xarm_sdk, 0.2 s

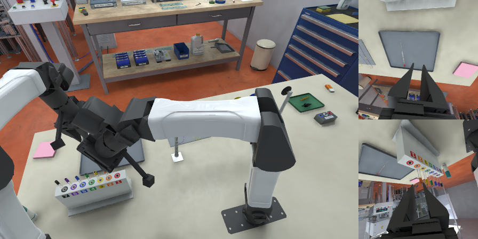R 238 108 171, 32 57 -76, -84 54 6, 22. L 384 199 143, 11 -17 -98, 19 97 -15, 21. Camera -82 -20 647, 68 -17 -72, -24 -97 0
right.set_servo_cartesian([238.1, 108.2, 171.2, 175.9, 40.3, -125.6])
right.set_gripper_position(254)
left.set_servo_cartesian([384.2, 198.9, 142.6, -171.5, 7.9, 170.3])
left.set_gripper_position(243)

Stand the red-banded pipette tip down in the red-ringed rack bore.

right.set_servo_cartesian([251.0, 96.8, 178.5, 167.5, 38.6, -130.8])
left.set_servo_cartesian([395.0, 174.6, 124.3, -173.1, 5.4, 172.7])
